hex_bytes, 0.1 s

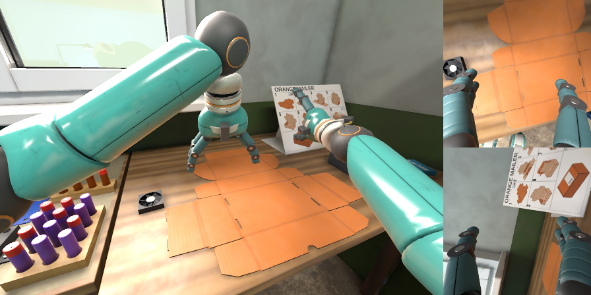R 243 122 536, -3 -2 100, 27 96 3, 126, tips 0 -75 146, 12 74 147, -12 74 147. L 4 184 346, 1 92 38, 100 -4 7, 126, tips 0 75 145, 12 -74 147, -12 -74 147. Base. Head 9 24. Camera 318, 0 40 92, 100 0 0

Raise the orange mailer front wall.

7008877F67806C16F8000800800800800800800800800800800800800800800800000800800800800800800800800800800800800800800
